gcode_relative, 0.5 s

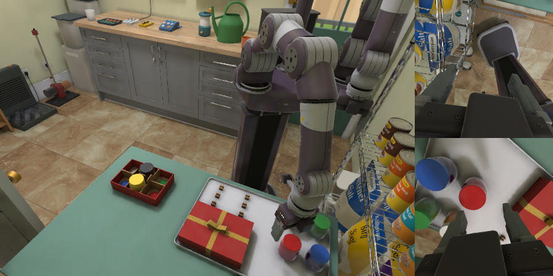R 499 -202 109, -1 -1 -100, 15 -99 1, 65. L 253 69 277, -1 0 -100, -56 -83 0, 94. Base. Camera 794 -519 738, -75 17 -64, 19 98 4

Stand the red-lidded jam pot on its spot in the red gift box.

T1 G91 G1 X13.5 Y15.5 Z-12.5 A0.0 B0.1 C1.6 S65.4
T2 G91 G1 X0.1 Y0.3 Z0.0
